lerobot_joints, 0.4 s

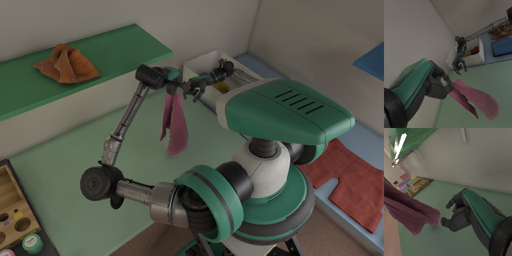R joints 56 57 -43 88 127 -62 3, 529 -164 189, -39 78 -49, 89 45 0, 16, tips 15 25 124, 15 68 125, 6 44 75, -10 40 66, -22 39 60. L joints 82 33 -40 115 81 -81 12, 455 -1 355, 12 -24 -96, -48 83 -26, 0, tips 17 -40 123, 17 -57 124, 6 -45 63, -10 -43 56, -22 -42 51. Torso joints 214. Base. Camera -160 515 1015, 48 -50 -72, -65 -76 9
{"right_j1.pos": 55.7, "right_j2.pos": 57.2, "right_j3.pos": -43.1, "right_j4.pos": 88.0, "right_j5.pos": 126.7, "right_j6.pos": -62.1, "right_j7.pos": 3.3, "right_grip.pos": 16, "right_thumb_x.pos": 15.1, "right_thumb_y.pos": 25.3, "right_thumb_z.pos": 124.0, "right_index_x.pos": 15.4, "right_index_y.pos": 68.4, "right_index_z.pos": 125.2, "right_middle_x.pos": 6.5, "right_middle_y.pos": 43.5, "right_middle_z.pos": 74.6, "right_ring_x.pos": -9.8, "right_ring_y.pos": 40.0, "right_ring_z.pos": 66.3, "right_little_x.pos": -21.5, "right_little_y.pos": 39.4, "right_little_z.pos": 59.9, "left_j1.pos": 81.5, "left_j2.pos": 33.5, "left_j3.pos": -39.9, "left_j4.pos": 114.8, "left_j5.pos": 80.5, "left_j6.pos": -81.1, "left_j7.pos": 12.0, "left_grip.pos": 0, "left_thumb_x.pos": 16.8, "left_thumb_y.pos": -40.4, "left_thumb_z.pos": 122.6, "left_index_x.pos": 16.7, "left_index_y.pos": -56.8, "left_index_z.pos": 124.4, "left_middle_x.pos": 6.1, "left_middle_y.pos": -45.4, "left_middle_z.pos": 62.8, "left_ring_x.pos": -9.8, "left_ring_y.pos": -43.4, "left_ring_z.pos": 55.7, "left_little_x.pos": -21.7, "left_little_y.pos": -41.5, "left_little_z.pos": 51.2, "t1.pos": 213.9, "forward.pos": 0.0, "left.pos": 0.0, "turn_left.pos": 0.0}

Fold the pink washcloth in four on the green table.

{"right_j1.pos": 55.7, "right_j2.pos": 57.2, "right_j3.pos": -43.1, "right_j4.pos": 88.0, "right_j5.pos": 126.7, "right_j6.pos": -62.1, "right_j7.pos": 3.3, "right_grip.pos": 16, "right_thumb_x.pos": 14.9, "right_thumb_y.pos": 25.2, "right_thumb_z.pos": 124.0, "right_index_x.pos": 15.3, "right_index_y.pos": 68.6, "right_index_z.pos": 125.2, "right_middle_x.pos": 6.5, "right_middle_y.pos": 43.5, "right_middle_z.pos": 74.6, "right_ring_x.pos": -10.6, "right_ring_y.pos": 40.1, "right_ring_z.pos": 66.3, "right_little_x.pos": -21.4, "right_little_y.pos": 39.4, "right_little_z.pos": 60.1, "left_j1.pos": 81.5, "left_j2.pos": 33.5, "left_j3.pos": -39.8, "left_j4.pos": 114.9, "left_j5.pos": 80.6, "left_j6.pos": -81.1, "left_j7.pos": 12.0, "left_grip.pos": 0, "left_thumb_x.pos": 16.6, "left_thumb_y.pos": -52.6, "left_thumb_z.pos": 117.8, "left_index_x.pos": 18.7, "left_index_y.pos": -43.4, "left_index_z.pos": 119.2, "left_middle_x.pos": 6.0, "left_middle_y.pos": -45.5, "left_middle_z.pos": 62.8, "left_ring_x.pos": -9.9, "left_ring_y.pos": -43.7, "left_ring_z.pos": 55.5, "left_little_x.pos": -21.4, "left_little_y.pos": -41.5, "left_little_z.pos": 51.2, "t1.pos": 213.9, "forward.pos": -0.1, "left.pos": 0.0, "turn_left.pos": 0.0}
